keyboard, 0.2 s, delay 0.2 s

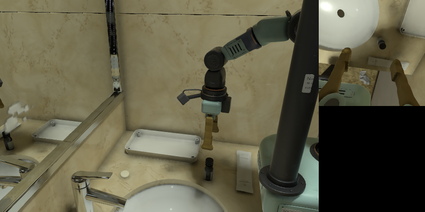R 139 409 656, 0 100 -1, 34 1 94, 84. Camera 594, -1 43 90, 100 2 0

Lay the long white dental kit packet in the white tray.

> d17 f19 w14 q15 x5
